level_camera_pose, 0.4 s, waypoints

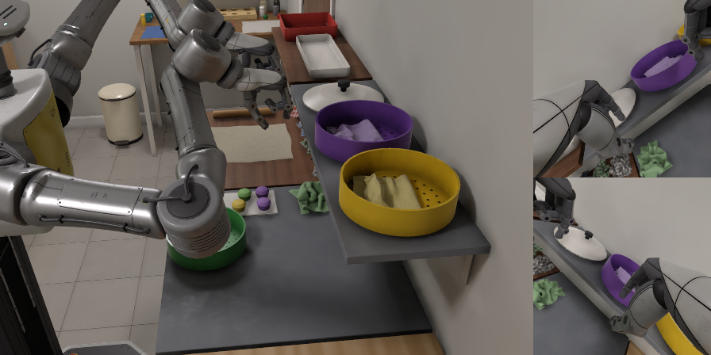R 5 495 1023, 24 97 9, 91 -26 33, 21, tips 14 25 134, 16 77 135, 6 47 80, -11 43 72. L -13 496 1218, 26 97 0, -97 26 0, 21, tips 14 -25 134, 16 -77 136, 7 -47 81, -11 -44 71. Base. Camera 919, -1 54 84, 100 3 0
R501624506524597509591474533021t500500500i500500500m500500500r500500500 L497624555526597500403526500021t500500500i500500500m500500500r500500500 B500500500

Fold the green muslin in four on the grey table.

R498657524524597510588474540020 L493658573526597497404526510021r500500499
